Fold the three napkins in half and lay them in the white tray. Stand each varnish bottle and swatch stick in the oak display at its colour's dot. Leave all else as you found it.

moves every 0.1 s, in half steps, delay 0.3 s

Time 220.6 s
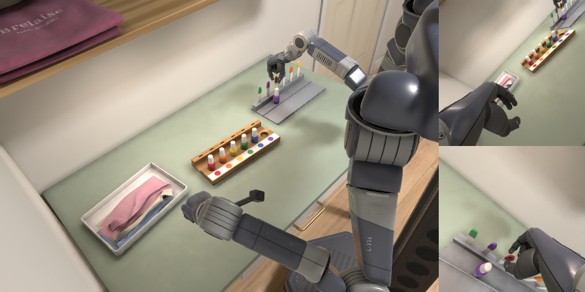C545 R543701544500600500432500573006t515533625i516564626m506543574r490540566l479539560e614674474 L478685366496600507547509412021t515472624i523435625m506435625r490460566l479461559e554664306

Rt500505500i501493500
Rt500504498i500494498
Rt501512495i502488495m500500498r500500498l500500498
Rt502520491i503482491m501500497r500500497
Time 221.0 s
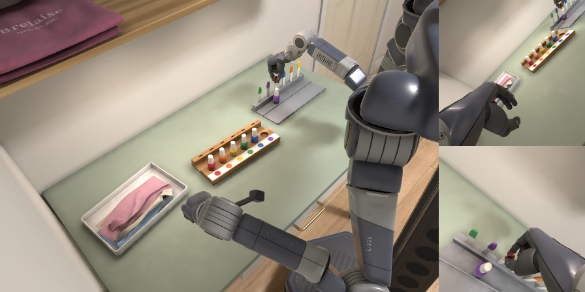C545 R543701544500600500432500573000t515538625i516557626m506543574r490540566l479539560e614674474 L478685366496600507547509412021t515472624i523435625m506435625r490460566l479461559e554664306

Rt503522490i504480490m501500497r500500497l501500497
Rt502521491m500500497r500500497
R502496498i504479491m500500497r500500497l501500497
R502494498m500500497r500500497
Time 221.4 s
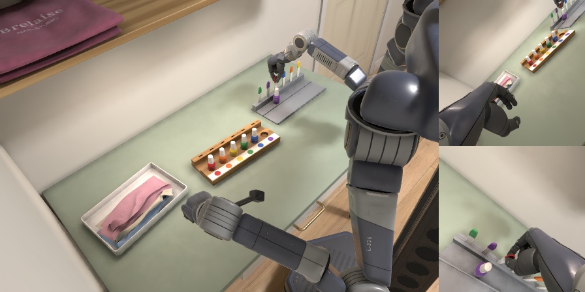C545 R543701544500600500432500573000t515540624i516554626m506543572r490540564l479539558e614674474 L478685366496600507547509412021t515472624i523435625m506435625r490460566l479461559e554664306

R502490498
R500486500m500500497r500501497l500500498
R500482500
R502480498m500500497r500501498l500501498
